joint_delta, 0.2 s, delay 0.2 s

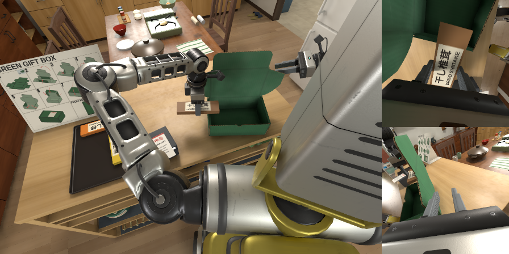R joints 71 38 -59 59 133 -70 -72, 598 -143 185, 16 93 -34, 98 -17 -2, 30. L joints 114 42 -115 103 106 -78 -30, 440 182 123, 0 0 -100, -100 -7 0, 56. Torso joints 394. Base. Camera -43 149 662, 58 8 -81, 7 -100 -5

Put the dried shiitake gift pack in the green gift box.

R500500500500500500499500 L475328530420532522587494 B500500500
